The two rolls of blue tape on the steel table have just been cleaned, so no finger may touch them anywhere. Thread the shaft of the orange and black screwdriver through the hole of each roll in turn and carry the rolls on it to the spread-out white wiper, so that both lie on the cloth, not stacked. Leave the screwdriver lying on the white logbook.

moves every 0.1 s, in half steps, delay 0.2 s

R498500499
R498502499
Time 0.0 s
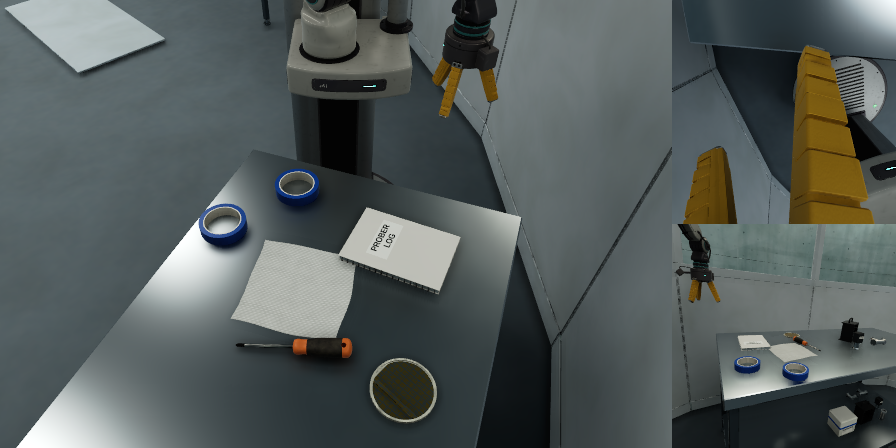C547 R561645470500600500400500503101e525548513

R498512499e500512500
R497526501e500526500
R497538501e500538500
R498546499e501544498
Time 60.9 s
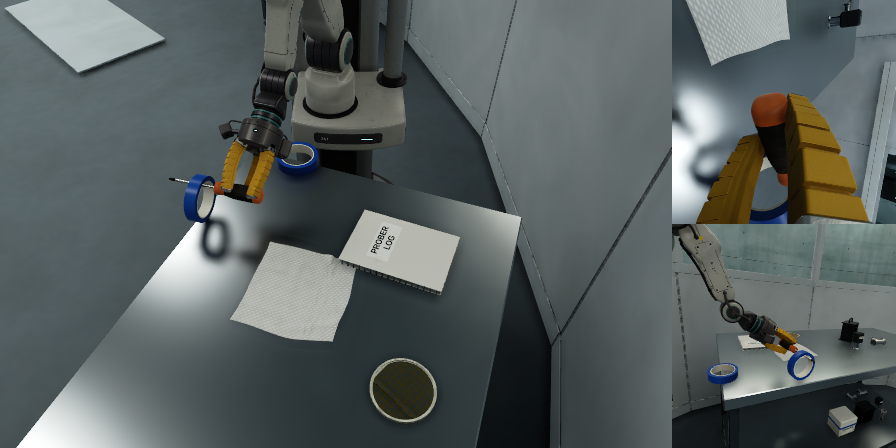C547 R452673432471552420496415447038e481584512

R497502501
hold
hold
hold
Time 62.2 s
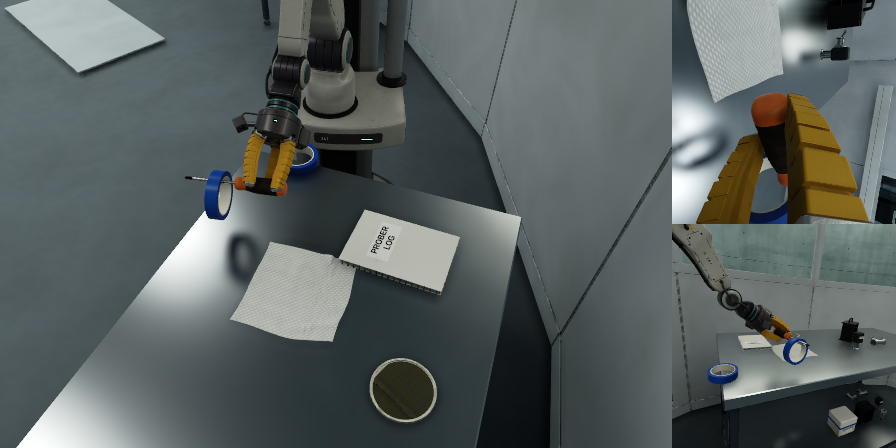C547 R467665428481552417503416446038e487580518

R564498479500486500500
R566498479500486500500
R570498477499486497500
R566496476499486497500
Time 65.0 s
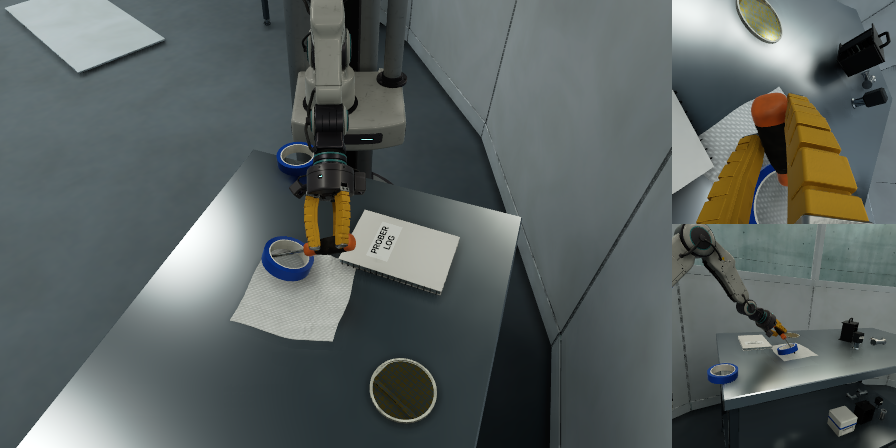C547 R497675398501551414459422453038e495594495

R529502507500494500500
R518500505
hold
hold
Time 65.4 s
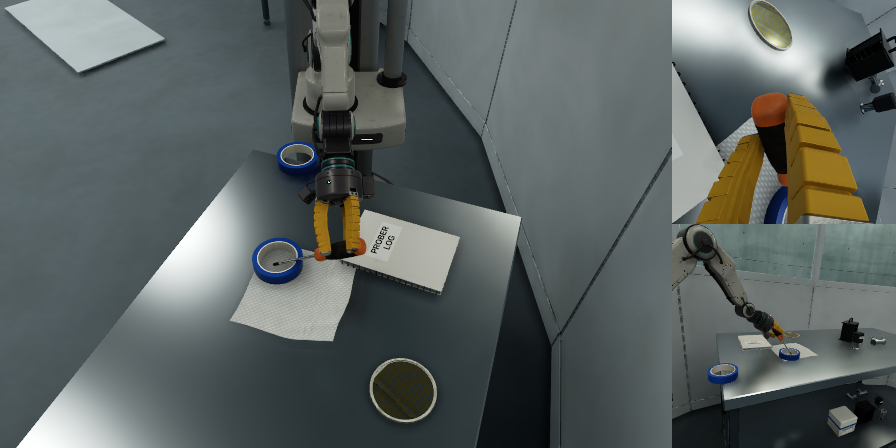C547 R503677398504551414459423452038e498595493

hold
R499498502
hold
R499488502
R497468501
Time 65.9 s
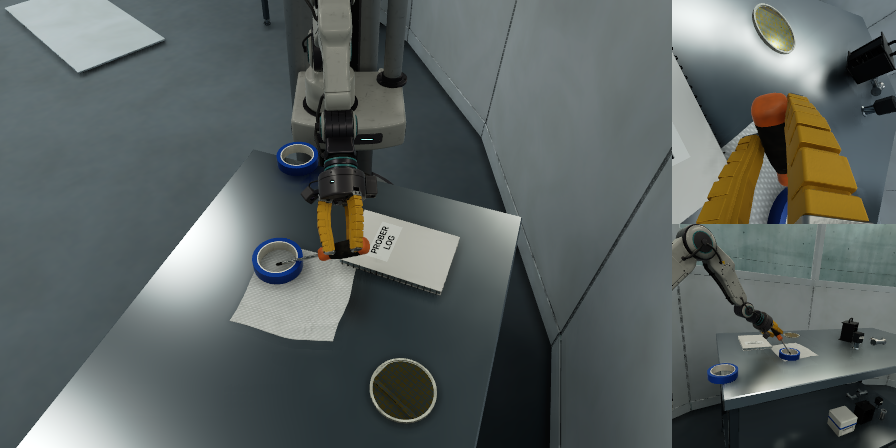C547 R504677399505551414459423452038e498595493

R491448511502504497500
R481442526505508492500
R472450544507514486500
R464470555509518482500
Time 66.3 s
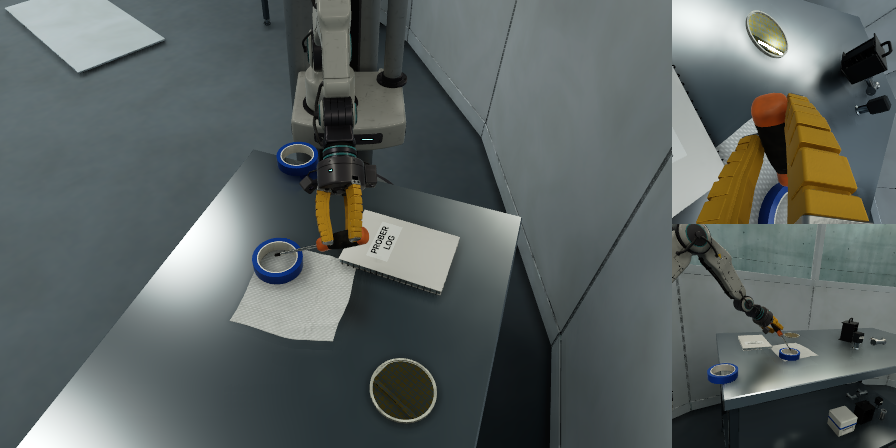C547 R503670400504552415457424451038e498592497

R461486560510522480500
R462492559510522480500
R463490560510522480500
R464490562510522480500
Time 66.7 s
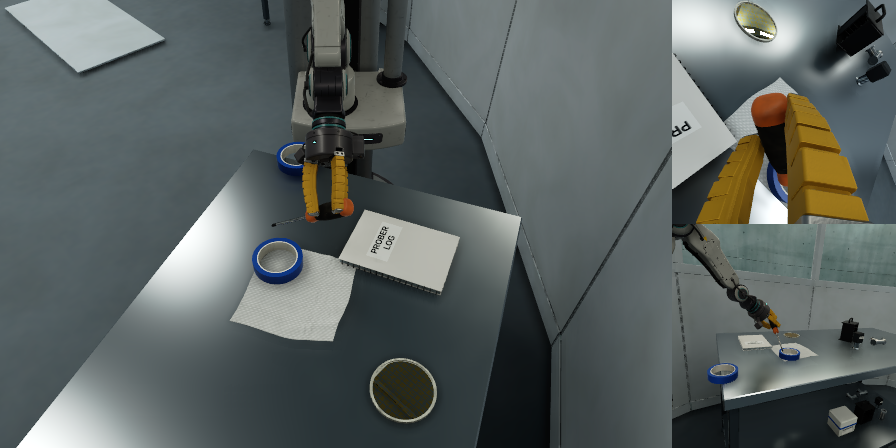C547 R496664412500557418441434454038e495584509

R463490567510522480500
R466490571509524479500
R468488570509524479500
R471490567509524479500
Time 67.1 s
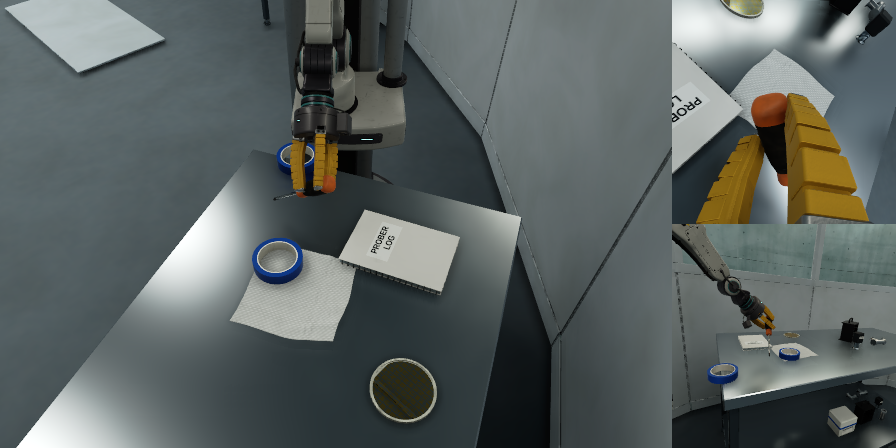C547 R489662426496563422425447461038e493579520

R473490563509524482500
R476490563509524482500
R477488571508526481500
R476488585510530478500
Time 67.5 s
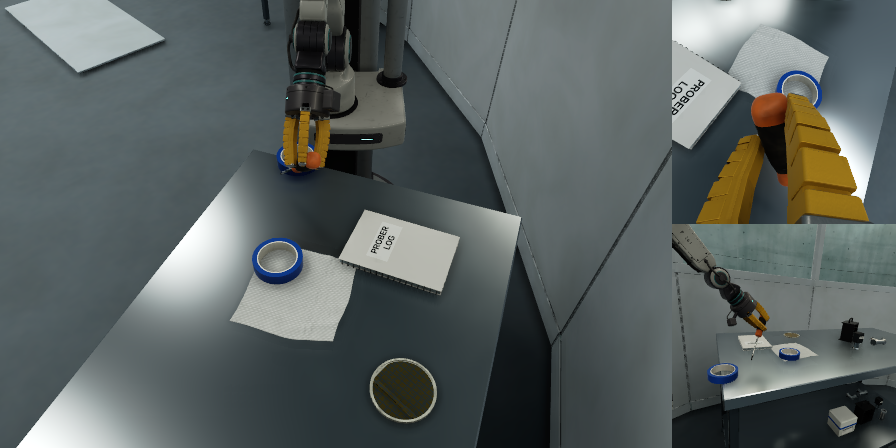C547 R483659440492568428412461473038e493575533

R478496577509528479500
R484510554507520486500
R491516528504512493500
R493510510
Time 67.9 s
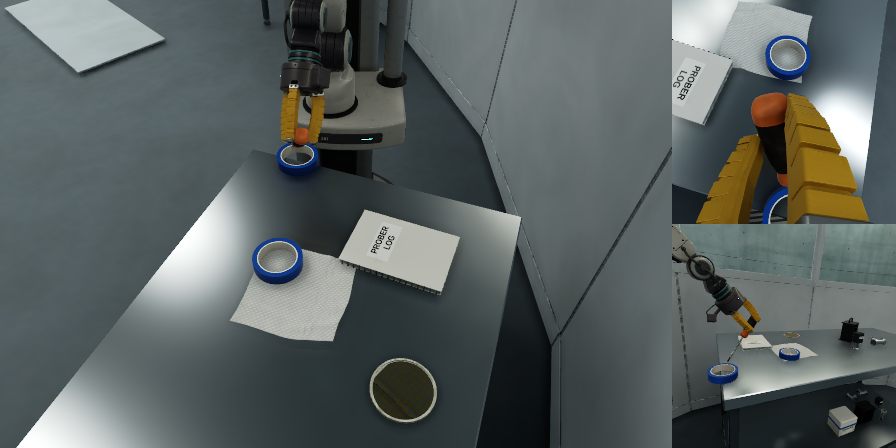C547 R479658456489574433403476490038e494573549

hold
hold
hold
hold
hold
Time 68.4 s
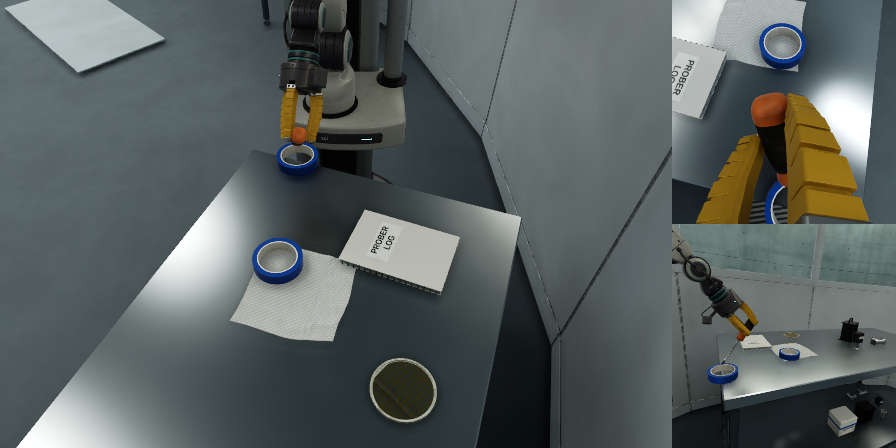C547 R478660459488575435403478493038e495573550

R499498497
hold
R499500497
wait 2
R495516497
R490532493501502498500
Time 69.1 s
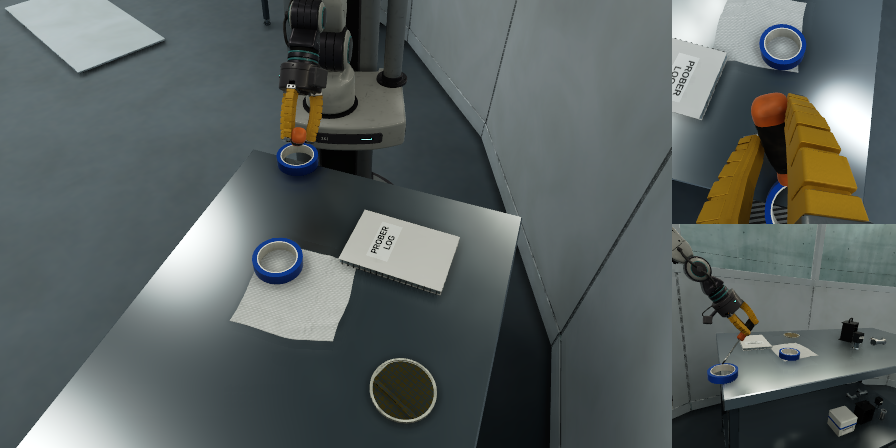C547 R478659459488575435403478492038e495573550

R485542490500504500500
R480540490
R478526483501502503500
R476510475499500504500
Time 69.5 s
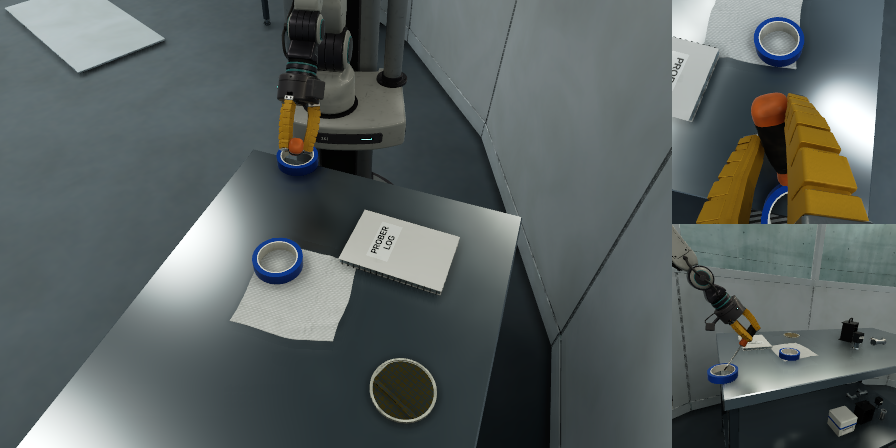C547 R476666457487575435403478494038e494574544

R474502464500498507500
R473502454501494510500
R473502446501492510500
R474504445500492512500
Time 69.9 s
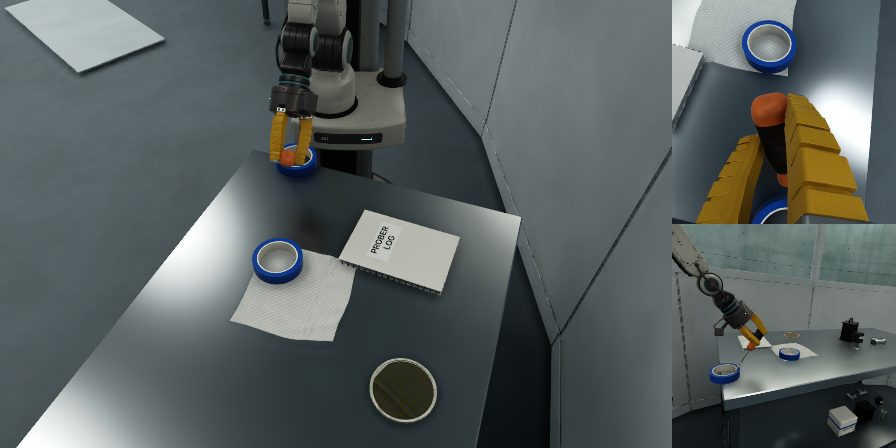C547 R471669451485574435404474493038e491575536

R475502448500490512500
R476502449498490513500
R476502449498490513500
R476504449497490512500
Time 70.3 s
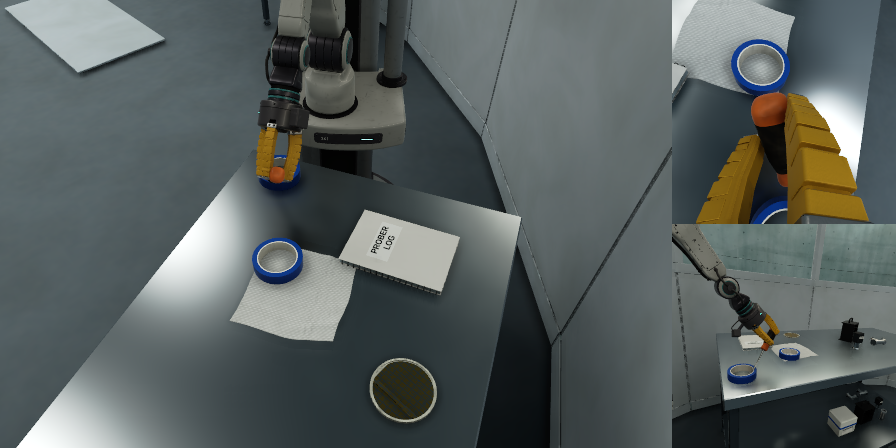C547 R466669439483573434407466486038e488577526

R477504451497490512500
R477504454496490514500
R477502454495490516500
R477502454495490516500
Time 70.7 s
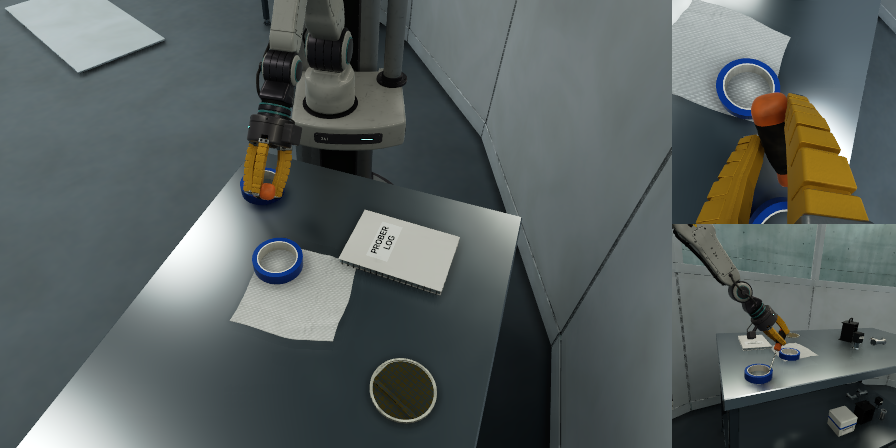C547 R462670429481570431412457480038e486581517

R476502456493490514500
R478502457492490516500
R479502460489492517500
R477502461489492517500
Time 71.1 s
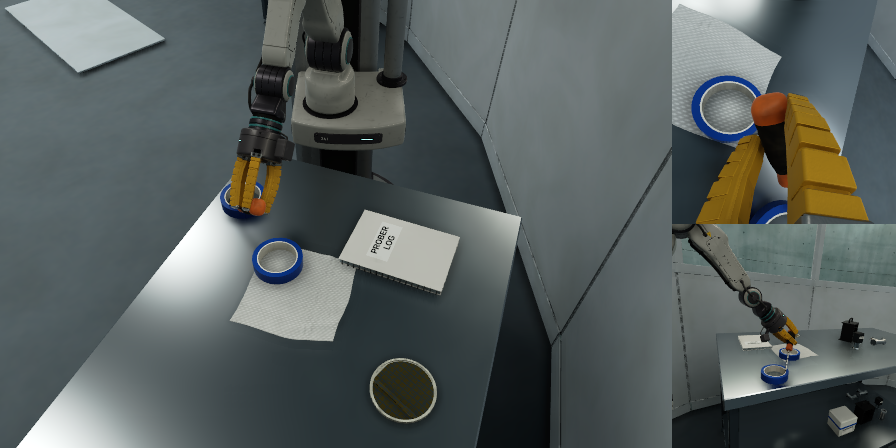C547 R457671419479565427419447476038e483584510

R480502468491494513500
R486502477493496510500
R492500490
hold
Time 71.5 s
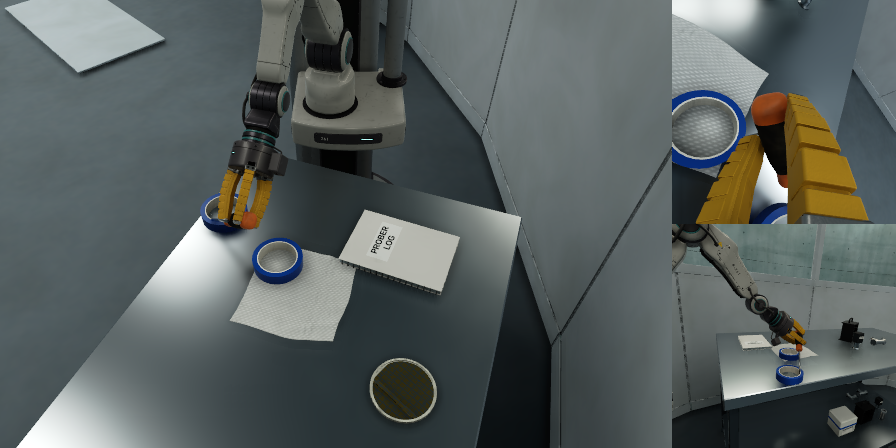C547 R453672411476557422426437476038e481588504

hold
R500500500
R501500503
R504500519499498502500
R505500539498498506500
R498502554498500506500
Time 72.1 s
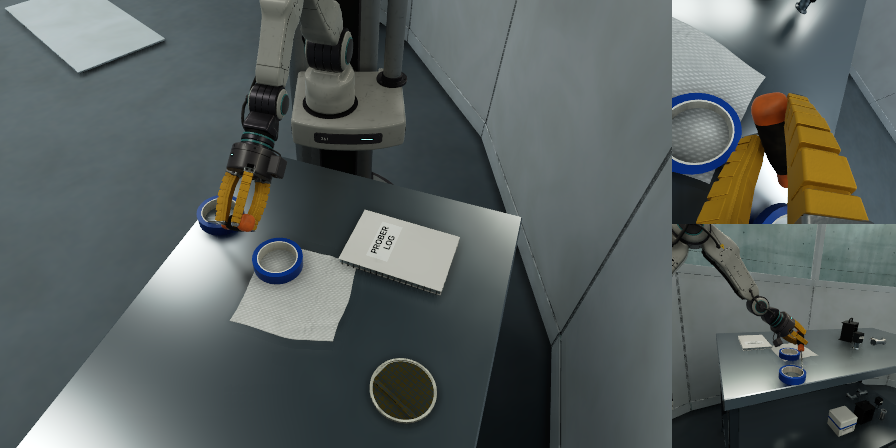C547 R452672411476556421427435476038e480589503

R487502556498504506500
R469500544498506503500
R455500528499510502500
R455502518499510502500
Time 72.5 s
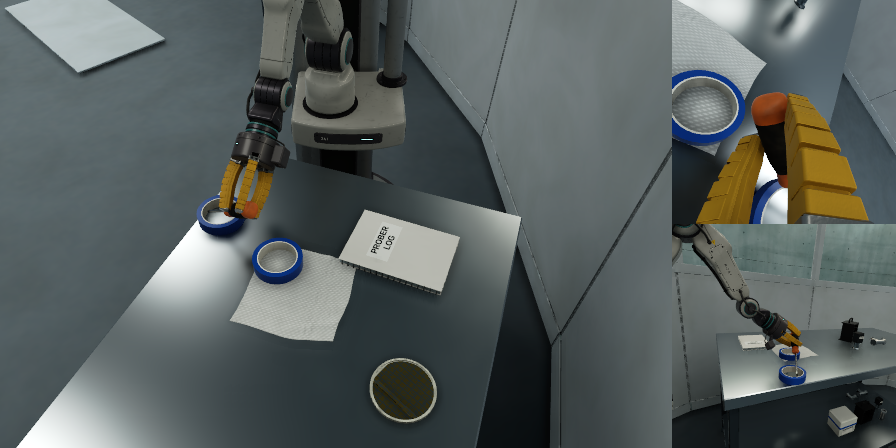C547 R452672421474554420430432477038e481586508

R464506515499508502500
R481514511
R498524511
R501530513502500504500
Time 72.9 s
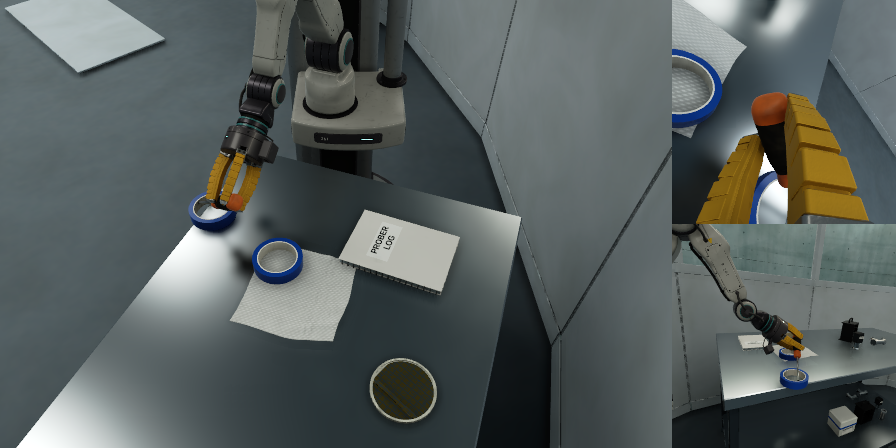C547 R444672425468552421430431483038e478586509

R496532517504500505500
R486534522505500508500
R482534524505500510500
R491524521509492515500
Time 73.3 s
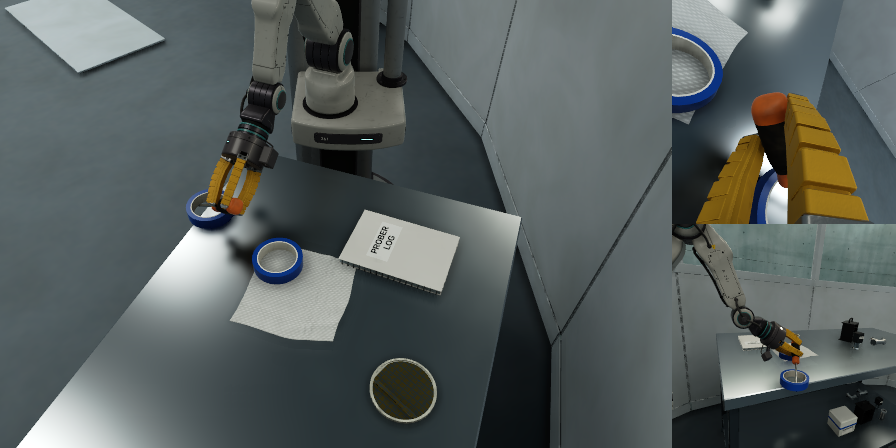C547 R443678428467553422431430482038e476588506

R505516518515484522500
R515506514514480526500
R518498512514478526500
R520496513514478526500
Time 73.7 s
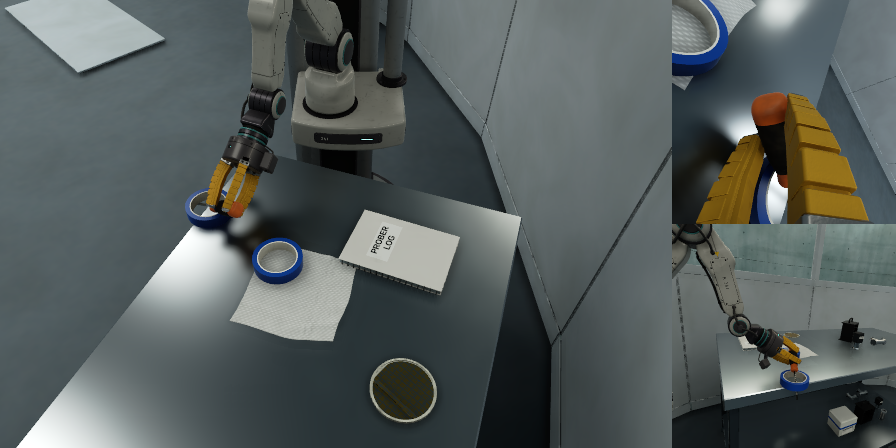C547 R442684432466554423441424473038e474590504

R520496513513478528500
R521496511510476528500
R523494508510476528500
R522496507509478527500
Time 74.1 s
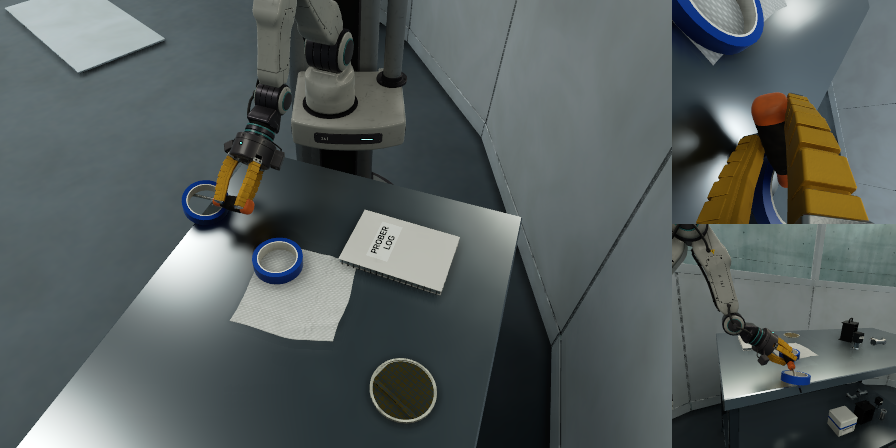C547 R446683435467555423462418458038e476589505

R520494506507480526500
R517492504506484520500
R512488500503488514500
R506484499502494508500
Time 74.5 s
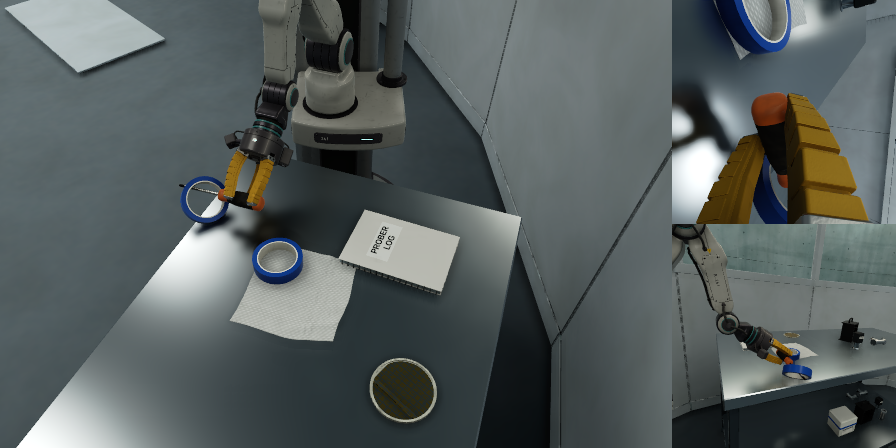C547 R451682437469553421487415448038e478588506

R503482499
R501480498502498501500
R499478497
R499474497499500502500
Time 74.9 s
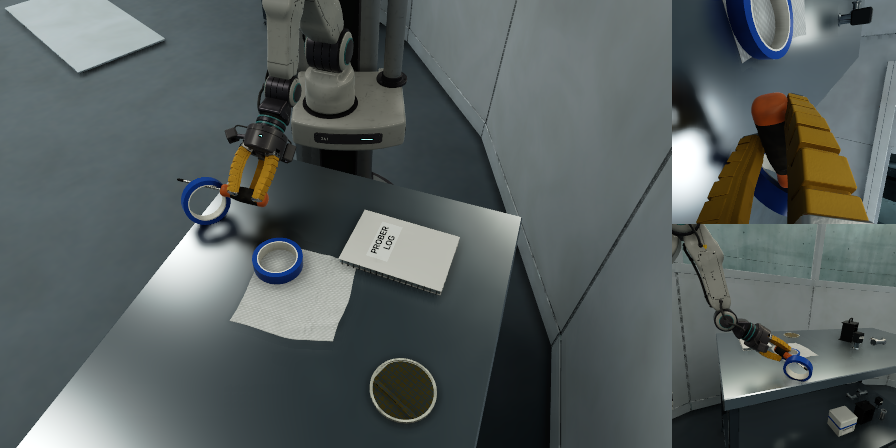C547 R453679437471552420496416446038e479586509

R499474497497500501500
R501482498
hold
hold
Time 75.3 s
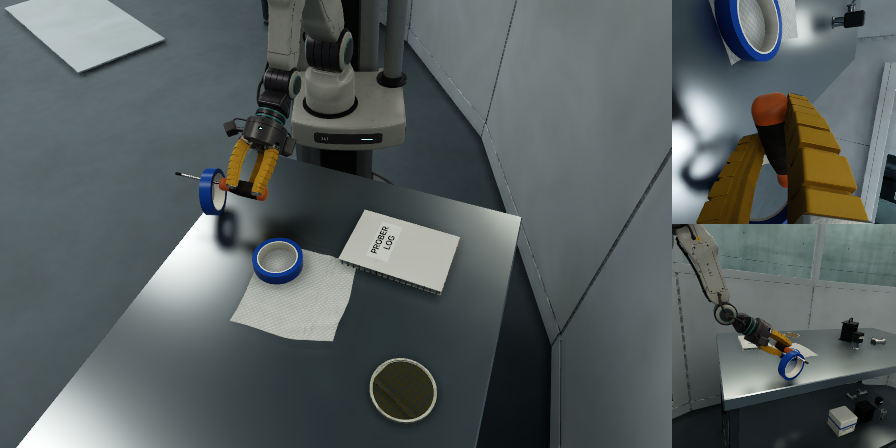C547 R453674436471552420497415447038e481583513

R497500501
hold
hold
hold
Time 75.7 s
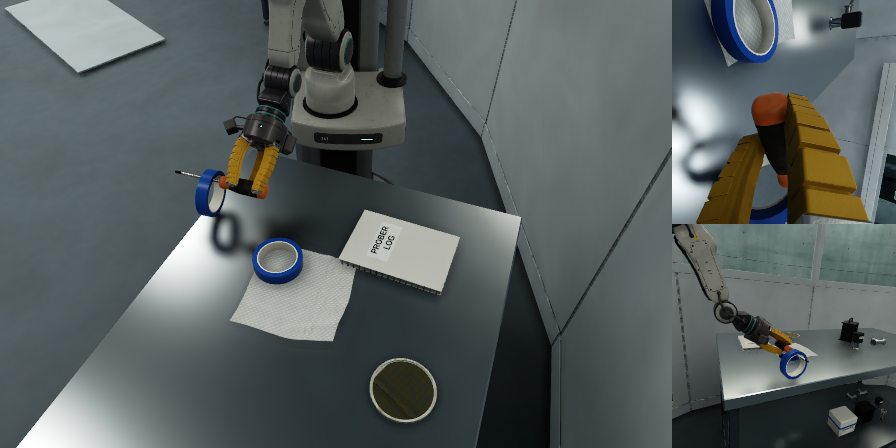C547 R454673436471552419497415447038e482583514

hold
R497500501
hold
hold
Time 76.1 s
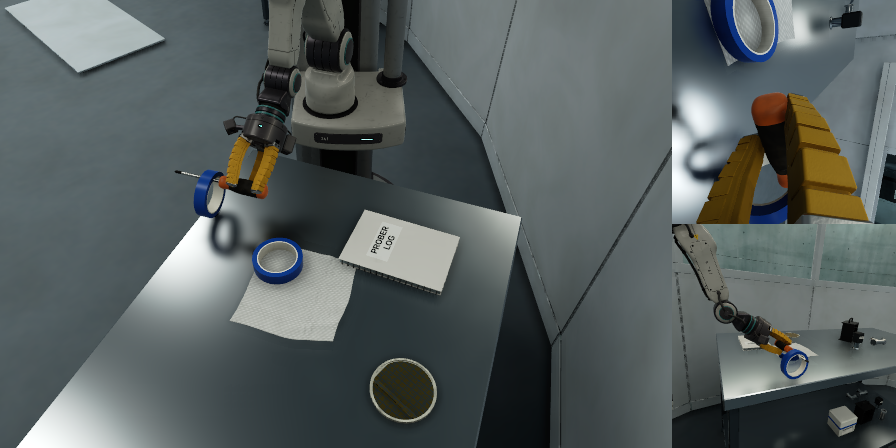C547 R453673436471552420497415447038e482583514

R499500502
hold
hold
hold
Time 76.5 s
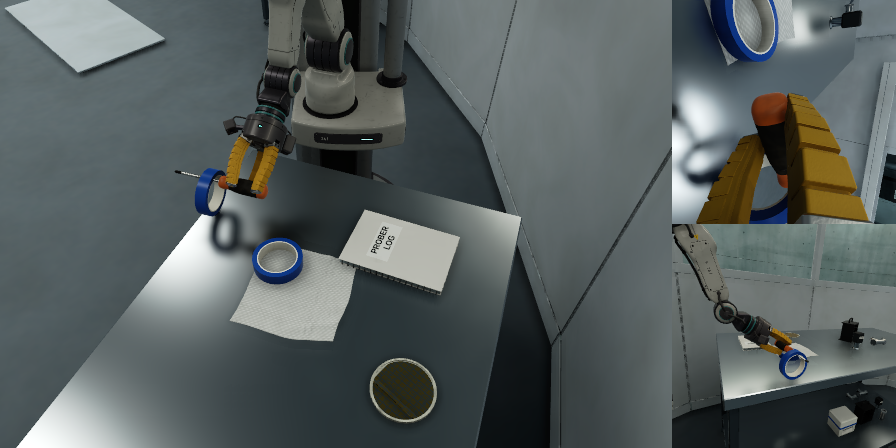C547 R453673437471552420497415447038e481583514

R498482499501502498500
R503464495501502496500
R520450484501498496500
R537450472501492496500
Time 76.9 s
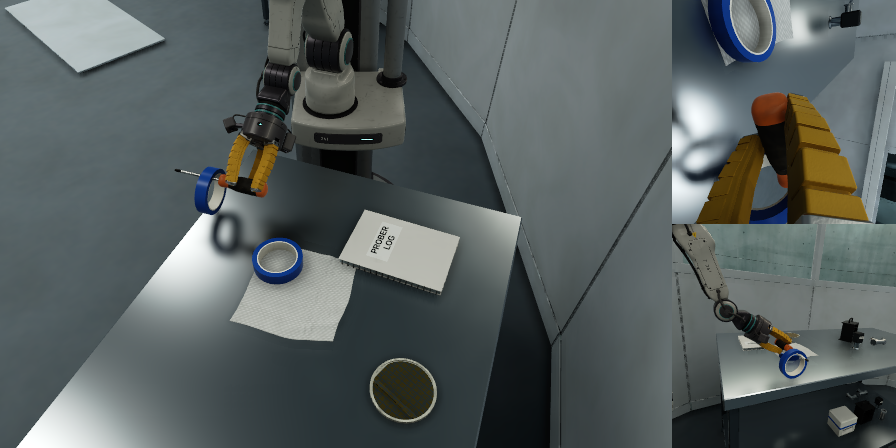C547 R453671436471552420495415447038e482582515

R554460461501488498500
R565474456500484500500
R567484453500482500500
R567490453500484500500
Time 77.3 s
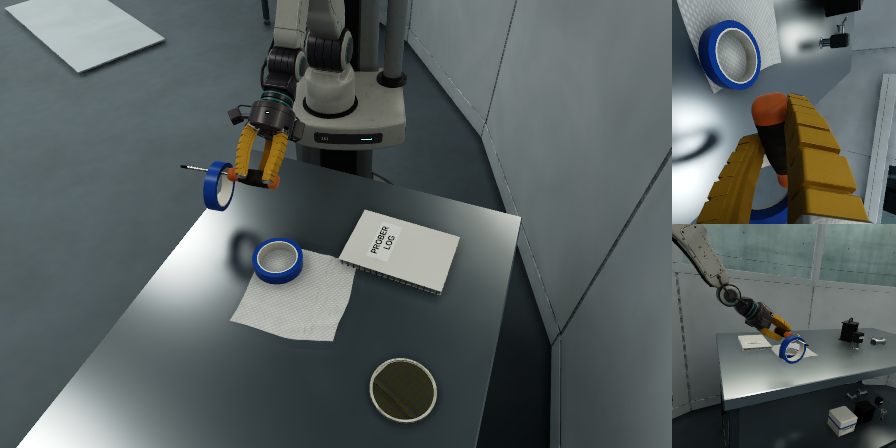C547 R462662430478553418497416446038e486579521

R558496459498486499500
R551500466498488499500
R553500463500488500500
R559498457500486500500
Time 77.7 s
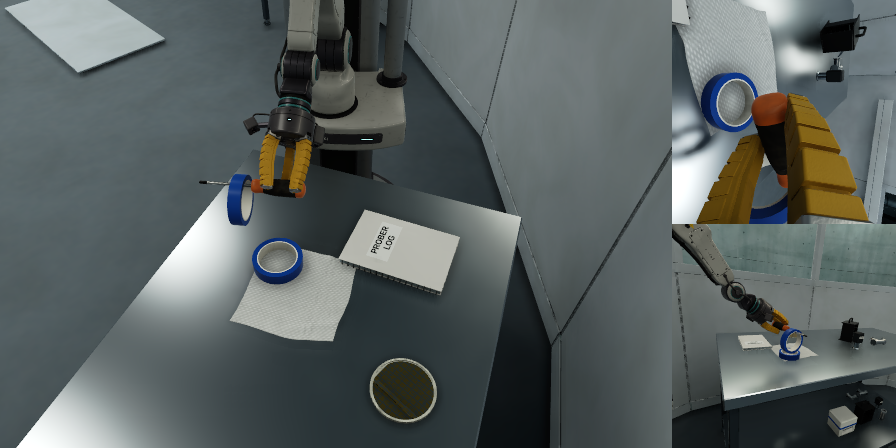C547 R475660421487553416502416446038e489580518

R558498459500486500500
R553500463500488500500
R551498462499488502500
R552500460500488500500
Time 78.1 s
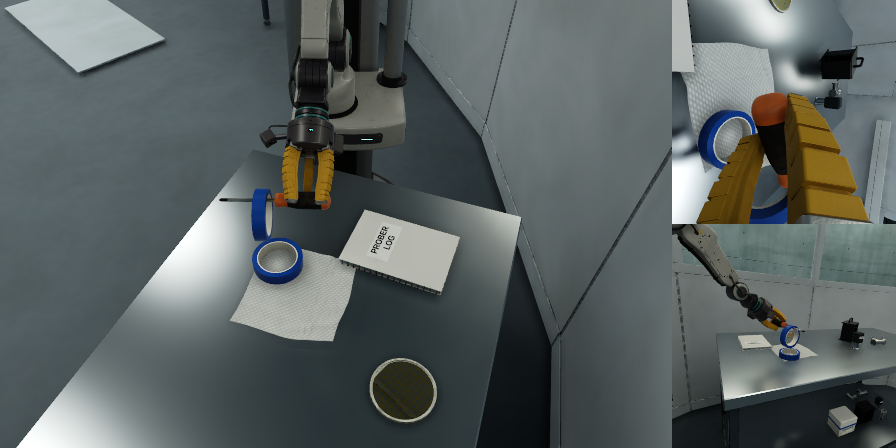C547 R487660413495553416507416446038e492582513

R555500457498490499500
R556502455498490499500
R552500460500490500500
R547502464501492498500
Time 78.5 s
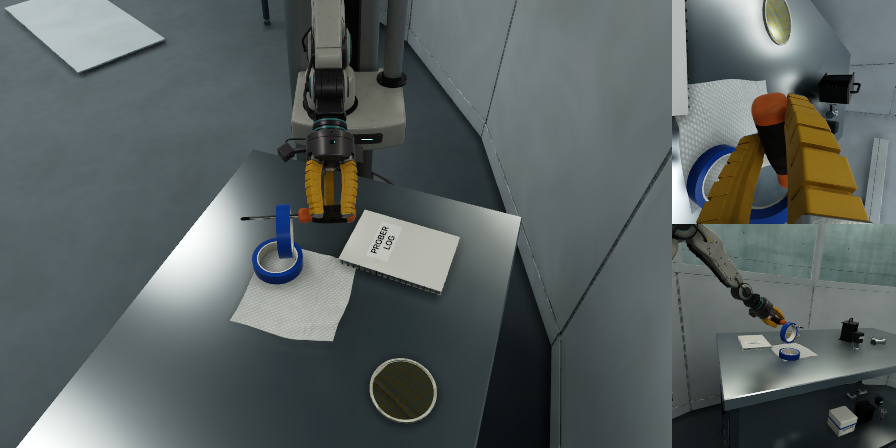C547 R499661404502553415511416447038e495585507

R548506460499494497500
R555512452499492497500
R559516450499492497500
R556520451501494496500
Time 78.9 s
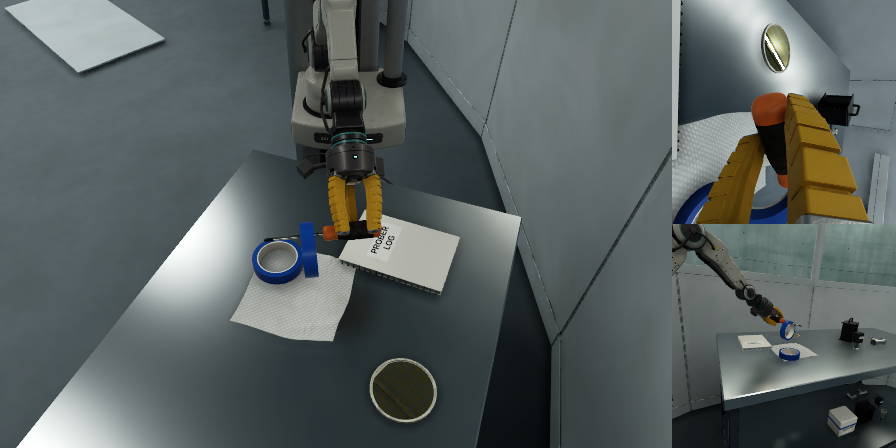C547 R510662395508553416513416448038e499589501

R548524455500496493500
R537528462500498493500
R521532475500502493500
R506530487500504493500
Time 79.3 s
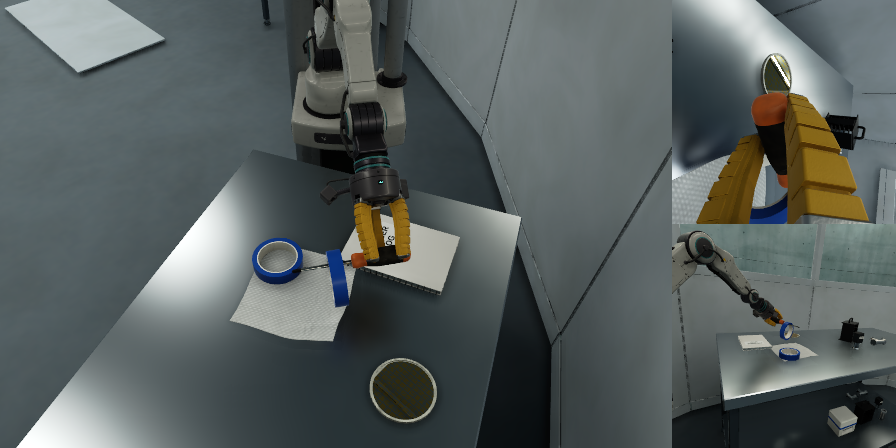C547 R522667384513554417511416448038e504597491

R494528494500506493500
R489524495500506493500
R480506490503512485500
R475486484504520476500
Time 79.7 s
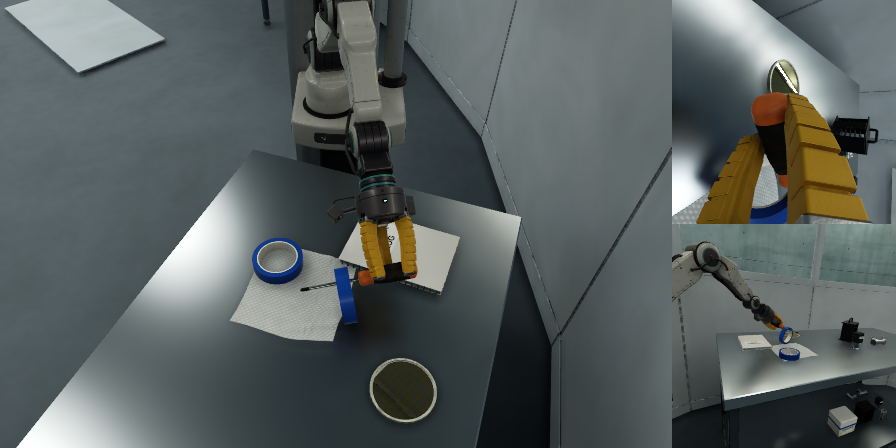C547 R523674381514553416505415447038e505603486

R465476480501524472500
R458478480501524472500
R449484479501524477500
R444492480500520481500
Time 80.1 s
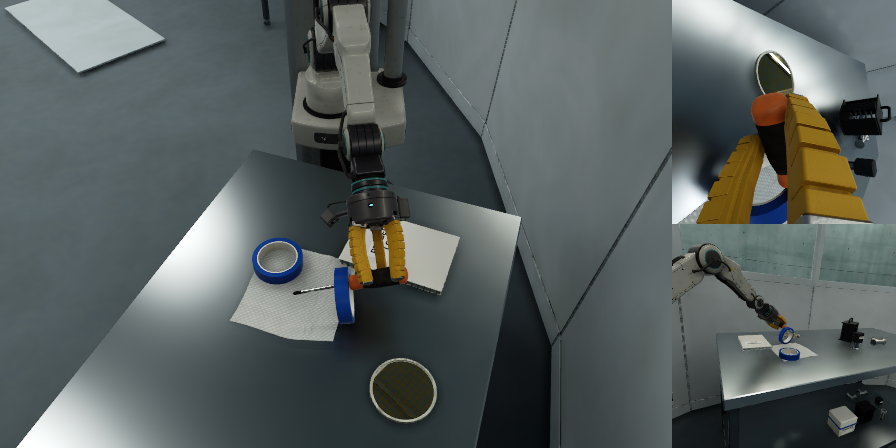C547 R518671377511552416483417446038e504604485

R452508483499516487500
R468520484497512491500
R484528485497508493500
R502526487499504494500
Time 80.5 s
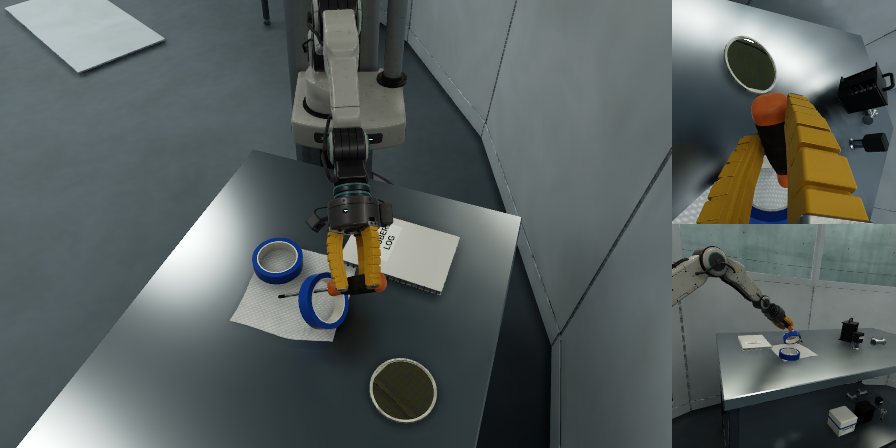C547 R508671373507552415465421450038e500606483

R517522492499500494500
R525514498
R528506504501496498500
R528500509
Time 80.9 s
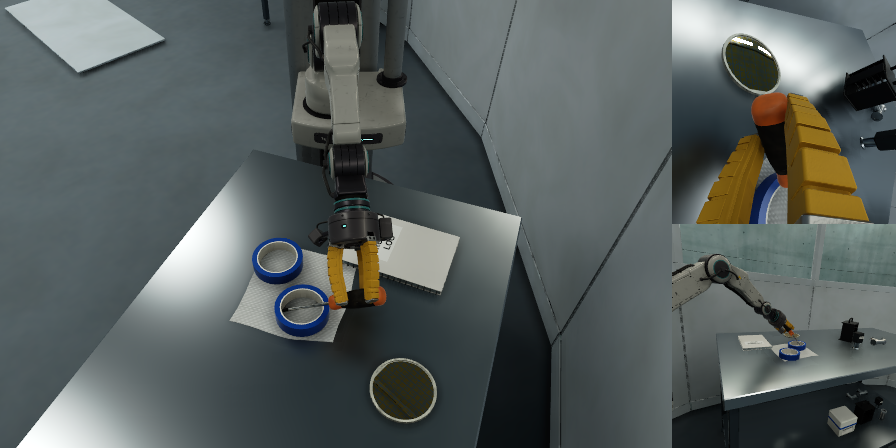C547 R510677371507550414460422451038e500611480

R517498507500498500500
hold
R499498502500500500500
R499498502
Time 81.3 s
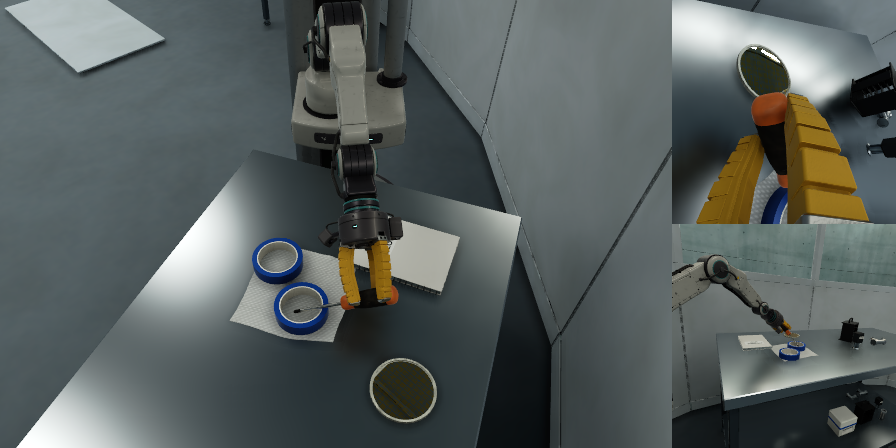C547 R514677371509550414461423450038e502611480

hold
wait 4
R499476502
R502458504503498502500
R517458514513494506500
